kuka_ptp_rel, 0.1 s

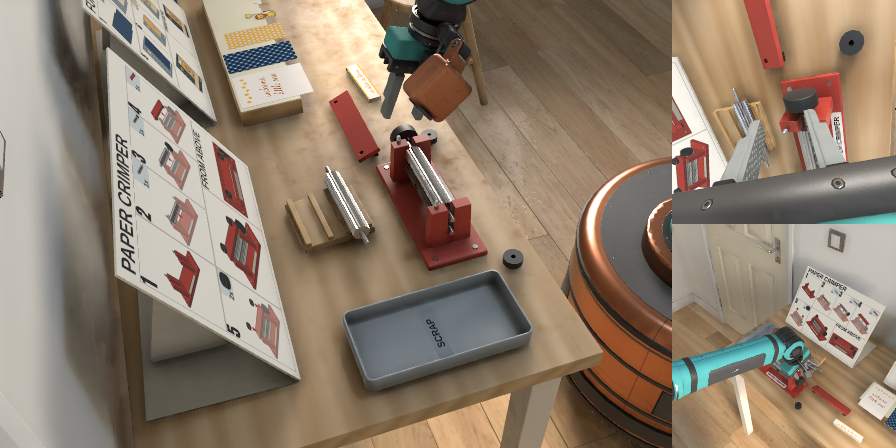R joints 17 -3 108 3 56 -99, 665 -174 121, 32 -5 -95, -93 14 -32, 41. Camera 1067 576 765, -24 -65 -72, -91 42 -7

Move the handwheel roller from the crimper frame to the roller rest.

PTP_REL {A1 -1.88, A2 -1.61, A3 3.09, A4 -0.83, A5 -5.71, A6 2.13}
GRIP(38.6)
